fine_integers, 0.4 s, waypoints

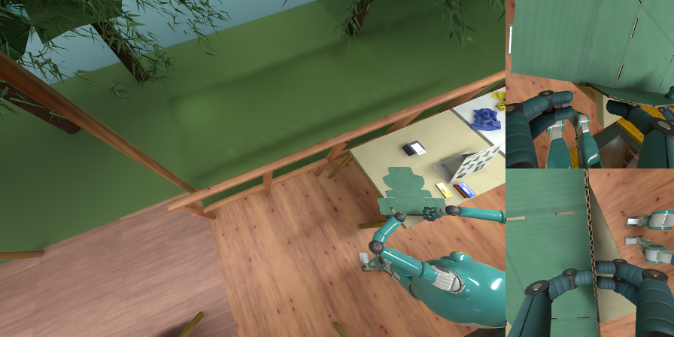R 472 -45 43, 2 0 -100, -100 1 -2, 0, tips 0 -2 125, 12 14 128, -12 14 128. L 441 187 33, 14 -49 -86, 22 -83 50, 42, tips 0 30 130, 12 -29 130, -12 -28 130. Base. Camera 213 1305 1616, 38 8 -92, 5 -100 -7
47171,-4485,4314,-22038,22153,-166,0,0,-224,12548,1152,1351,12815,-1152,1440,12806,44144,18672,3254,25943,3429,990,4160,0,3021,12986,1152,-2887,13027,-1151,-2810,13025,0,0,0

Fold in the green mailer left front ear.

47208,-4579,3407,-22012,22246,-145,0,0,677,12104,1151,518,12544,-1151,546,12518,50805,13496,3467,26171,61,42,4162,0,2956,13004,1152,-2939,13042,-1152,-2848,13010,-3,-5,1
